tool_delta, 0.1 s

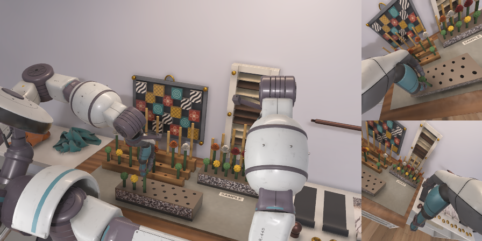R 274 490 995, 0 100 0, 36 0 93, 119, tips 21 -14 152, 30 130 154, 6 130 155. L -98 693 1207, 0 100 -4, -19 -4 -98, 17, tips 21 -40 153, 31 -79 153, 5 -76 150. Base. Camera 860, 2 38 93, 100 -5 0

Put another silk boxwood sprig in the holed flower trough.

R500500500 L501500516500500500485t500492498i500504499m501503498 B500500500
